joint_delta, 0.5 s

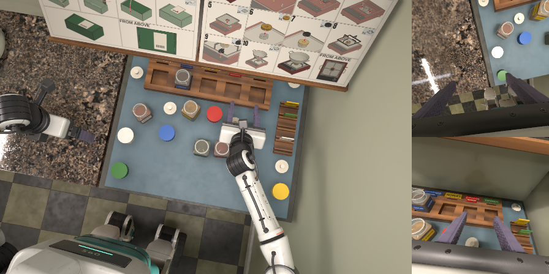R joints 120 53 -123 96 71 -41 50, 674 -301 167, 76 7 -65, 9 -100 0, 68. L joints 116 34 -81 87 -67 114 -120, 439 175 279, 0 0 -100, 0 -100 0, 128. Torso joints 371. Base. Camera 401 -239 1158, 15 3 -99, 26 -96 1

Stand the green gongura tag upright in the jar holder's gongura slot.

R420583544336703531151500 L500500500499500501500500 B500500500
